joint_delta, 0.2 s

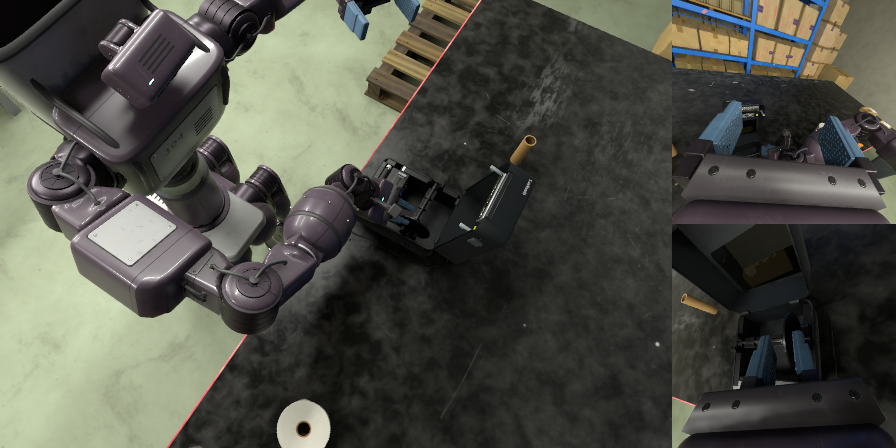R joints 101 21 -95 97 27 -66 -58, 626 167 148, 75 31 -59, 15 -94 -30, 23. L joints 15 83 45 143 74 -51 -131, 462 291 543, 89 -46 -7, -45 -89 12, 94. Torso joints 200. Camera 721 -280 1140, -20 32 -93, 84 54 0

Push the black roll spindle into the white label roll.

R540445502459663432421500 L500500501500501500500500
